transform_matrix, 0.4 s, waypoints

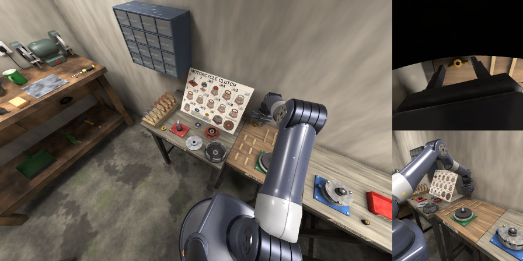R 680 143 30, 9 3 -100, 23 -97 -1, 64. Base. Camera 4 193 715, 49 31 -82, 53 -85 0
matrix: 0.970 0.225 0.094 0.680 0.224 -0.974 0.031 0.143 0.098 -0.009 -0.995 0.030; gripper: 0.064
base: 0.000 0.000 0.000

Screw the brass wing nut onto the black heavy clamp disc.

matrix: 0.970 0.225 0.095 0.681 0.223 -0.974 0.031 0.143 0.100 -0.009 -0.995 0.022
